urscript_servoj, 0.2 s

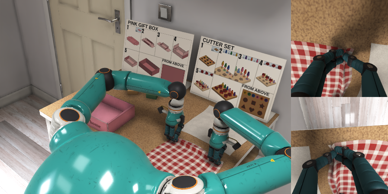R joints 110 59 -72 106 92 -90 -108, 501 -117 15, 0 0 -100, -100 1 0, 0, tips 0 -15 143, 12 -5 144, -12 -6 144. L joints 111 54 -72 102 -89 91 72, 506 89 15, 0 1 -100, 100 -2 0, 0, tips 0 16 143, 12 2 144, -12 4 143. Torso joints 343. Base. Camera -402 -522 897, 65 55 -53, 65 -76 0
servoj([1.9266, 1.0264, -1.2543, 1.8419, 1.6064, -1.5623, -1.8843]) # right
rq_move(255) # right
set_thumb([0.000, -0.015, 0.143]) # right
set_index([0.012, -0.005, 0.144]) # right
set_middle([-0.012, -0.006, 0.144]) # right
servoj([1.9411, 0.9357, -1.2498, 1.7822, -1.5508, 1.5841, 1.2650]) # left
rq_move(255) # left
set_thumb([0.000, 0.016, 0.143]) # left
set_index([0.012, 0.002, 0.144]) # left
set_middle([-0.012, 0.004, 0.143]) # left
set_torso([0.343])
set_base([0.000, 0.000, 0.0000])

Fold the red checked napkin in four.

servoj([1.9375, 1.0303, -1.2464, 1.8461, 1.6246, -1.5805, -1.8721]) # right
set_thumb([0.000, 0.004, 0.134]) # right
set_index([0.012, -0.019, 0.135]) # right
set_middle([-0.012, -0.019, 0.135]) # right
servoj([1.9505, 0.9406, -1.2391, 1.7837, -1.5311, 1.5959, 1.2648]) # left
set_thumb([0.000, -0.003, 0.134]) # left
set_index([0.012, 0.016, 0.136]) # left
set_middle([-0.012, 0.017, 0.135]) # left
